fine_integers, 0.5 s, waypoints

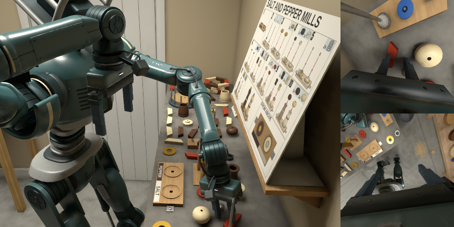R 300 -184 366, 0 0 -100, 0 -100 0, 110. L 556 -56 23, 23 -6 -97, -93 27 -24, 36. Base. Camera 621 -661 662, -32 83 -45, 93 36 0
29989,-18440,36627,-31414,-8,-12,11000,55554,-5571,2317,-17929,23778,-2905,3636,0,0,0

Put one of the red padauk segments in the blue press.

30035,-18443,36642,-31413,-5,-3,11000,53567,-4871,8730,-17805,23921,-2870,3631,-14,5,1
